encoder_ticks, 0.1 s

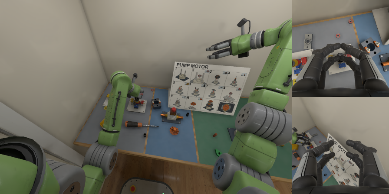R joints 22 41 71 18 95 -123 86, 688 -237 363, 55 62 -56, 75 -66 -1, 30, tips 18 -23 147, 18 23 146, -18 23 146, -18 -23 147. L joints -4 -18 81 63 43 -114 119, 595 137 100, 54 -14 -83, -25 -97 0, 0, tips 18 7 146, 18 -6 146, -18 -6 145, -18 6 145. Torso joints 618. Base. Camera 109 10 623, 66 10 -74, 15 -99 0
2302,2520,2858,2249,3128,647,3030,30,18,-23,147,18,23,146,-18,23,146,-18,-23,147,2006,1839,2969,2769,2540,756,3399,0,18,7,146,18,-6,146,-18,-6,145,-18,6,145,618,0,0,2048

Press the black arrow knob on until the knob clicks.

2300,2527,2851,2247,3125,649,3028,30,18,-23,147,18,23,147,-18,24,147,-18,-23,147,2007,1837,2953,2768,2533,771,3388,0,18,5,145,18,-3,145,-18,-3,144,-18,3,144,617,0,0,2048
